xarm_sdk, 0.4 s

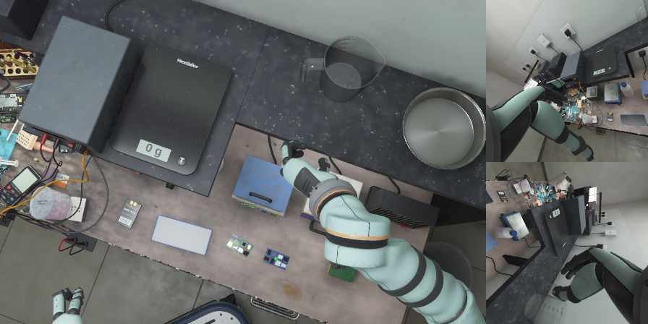R 427 -449 1373, 34 -50 -79, 79 61 -4, 24, tips 13 21 105, 18 57 105, 3 58 105. L 338 -60 1446, 0 0 -100, -100 0 0, 81, tips 13 10 103, 18 -89 104, 3 -89 105. Camera 340 -293 2208, 15 -7 -99, -43 -90 0
right.set_servo_cartesian([427.1, -448.5, 1372.7, -177.0, 37.6, 129.3])
right.set_gripper_position(255)
right.move_thumb(12.7, 20.9, 104.7)
right.move_index(17.7, 57.4, 105.3)
right.move_middle(3.5, 58.1, 105.4)
left.set_servo_cartesian([338.3, -60.3, 1446.2, 179.9, 0.1, -90.0])
left.set_gripper_position(850)
left.move_thumb(12.7, 10.3, 103.3)
left.move_index(17.8, -89.0, 104.3)
left.move_middle(3.4, -89.5, 105.3)

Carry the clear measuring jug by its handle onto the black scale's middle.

right.set_servo_cartesian([463.9, -466.5, 1363.6, -167.2, 48.1, 147.7])
right.set_gripper_position(251)
right.move_thumb(12.7, 21.1, 104.7)
right.move_index(17.7, 57.1, 105.7)
right.move_middle(3.5, 58.0, 105.4)
left.set_servo_cartesian([338.3, -60.2, 1446.1, 179.9, 0.1, -90.0])
